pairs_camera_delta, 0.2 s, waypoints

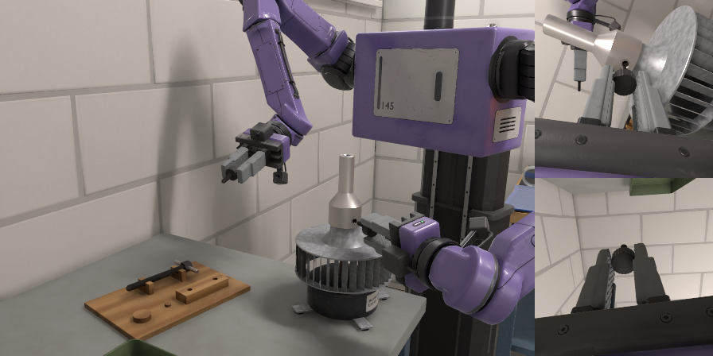R -58 -12 893, -51 48 -71, 86 23 -46, 23. L 167 82 777, -43 -22 87, 19 92 33, 23. Camera 440, 0 -97 -24

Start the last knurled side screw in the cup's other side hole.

R: position x=+22 y=+13 z=+4 rotation rx=+8.9 ry=-27.0 rz=+14.1 grip=-23 | L: position x=-1 y=+0 z=+1 rotation rx=-0.1 ry=+0.0 rz=+0.0 grip=-23
